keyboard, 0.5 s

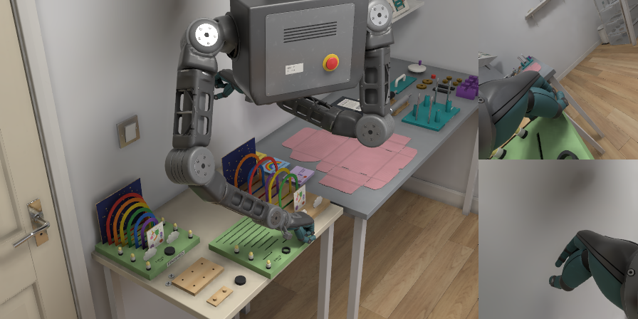R -119 842 1910, -74 61 27, -44 -75 49, 11, tips 15 29 124, 15 65 126, 6 44 74, -10 40 66. L 181 1225 1584, 19 97 16, -77 25 -58, 0, tips 35 -65 102, 21 -42 64, 6 -41 65, -10 -38 59. Base. Camera 1244, -1 50 87, 100 3 0

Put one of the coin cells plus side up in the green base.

L> r29 middle -1 1 -1
